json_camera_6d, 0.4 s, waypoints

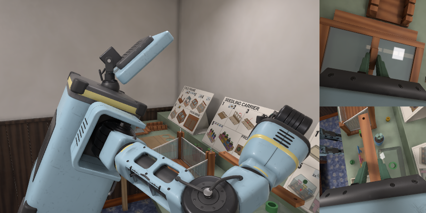R 284 192 687, -18 73 66, 94 -8 34, 29. L -212 152 1778, 42 83 35, 35 21 -91, 17. Base. Camera 580, 0 -97 -22
{"right": {"position": [0.284, 0.192, 0.687], "rotation": [-0.303, -0.682, 0.665, 0.936, -0.083, 0.341], "gripper": 0.029}, "left": {"position": [-0.212, 0.152, 1.778], "rotation": [0.836, -0.509, 0.205, 0.351, 0.209, -0.913], "gripper": 0.017}, "base": [0.000, 0.000, 0.000]}

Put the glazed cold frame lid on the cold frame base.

{"right": {"position": [0.284, 0.192, 0.687], "rotation": [-0.303, -0.683, 0.665, 0.936, -0.084, 0.341], "gripper": 0.000}, "left": {"position": [-0.201, 0.090, 1.745], "rotation": [0.840, -0.497, 0.220, 0.352, 0.189, -0.917], "gripper": 0.000}, "base": [0.000, 0.000, 0.000]}
